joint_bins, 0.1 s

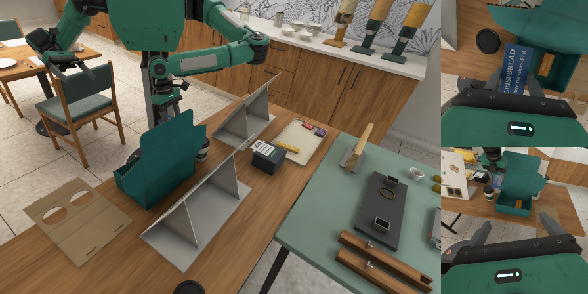R joints -21 40 20 143 -101 62 -43, 406 -250 1111, 56 69 -45, 83 -50 26, 110. L joints 79 27 -95 106 -114 92 129, 547 96 999, 16 19 -97, 75 -66 0, 55. Torso joints 763. Base. Camera 1345 119 1529, -76 17 -63, 15 99 8

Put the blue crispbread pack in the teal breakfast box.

128 128 128 128 128 128 128 255 123 119 125 112 123 121 121 117 128 128 128 128
